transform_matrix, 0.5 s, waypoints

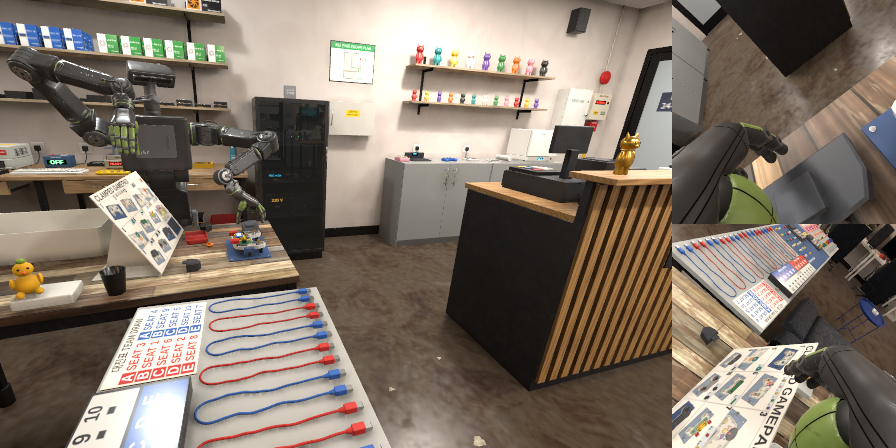R 424 -44 1107, 0 0 -100, 100 0 0, 96, tips 15 -12 123, 21 106 124, 4 106 125, -13 107 122, -28 104 102. L 382 355 789, -1 -1 -100, -5 -100 2, 89, tips 15 5 124, 24 -99 125, 6 -99 125, -10 -40 66, -21 -40 59. Base. Camera 1747 138 1244, -86 40 -32, 41 91 4
right matrix: 0.000 1.000 -0.001 0.424 1.000 0.000 -0.002 -0.044 -0.002 -0.001 -1.000 1.107; gripper: 0.096; thumb: 0.015 -0.012 0.123; index: 0.021 0.106 0.124; middle: 0.004 0.106 0.125; ring: -0.013 0.107 0.122; little: -0.028 0.104 0.102
left matrix: 0.999 -0.052 -0.014 0.382 -0.052 -0.999 -0.015 0.355 -0.013 0.016 -1.000 0.789; gripper: 0.089; thumb: 0.015 0.005 0.124; index: 0.024 -0.099 0.125; middle: 0.006 -0.099 0.125; ring: -0.010 -0.040 0.066; little: -0.021 -0.040 0.059
base: 0.000 0.000 0.000

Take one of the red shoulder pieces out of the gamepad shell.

right matrix: 0.000 1.000 -0.001 0.424 1.000 0.000 -0.001 -0.044 -0.001 -0.001 -1.000 1.106
left matrix: 0.999 -0.052 -0.015 0.382 -0.052 -0.999 -0.014 0.355 -0.014 0.015 -1.000 0.798; gripper: 0.088; thumb: 0.015 0.006 0.124; index: 0.022 -0.100 0.125; middle: 0.006 -0.091 0.124; little: -0.021 -0.039 0.059
